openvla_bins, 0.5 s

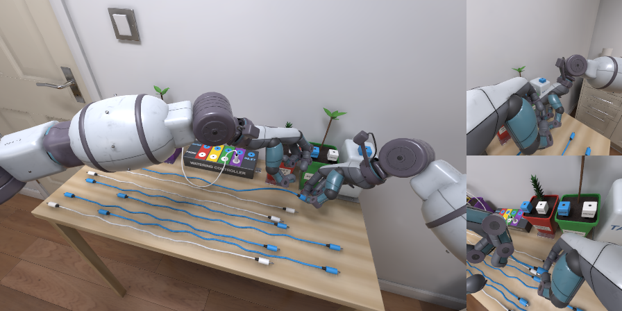R 199 127 599, -69 71 14, 3 -17 99, 0, tips 24 44 133, 27 70 136, 9 55 79. L 157 50 525, 46 84 30, -72 55 -42, 13, tips 24 -35 133, 26 -82 135, 9 -54 92. Base. Camera 578, 2 -76 -65

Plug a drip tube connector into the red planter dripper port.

116 127 116 103 108 155 0 128 128 128 128 128 128 128 128 128 136 161 159 127 128 127 28 128 128 128 128 128 128 128 128 128 128 128 128
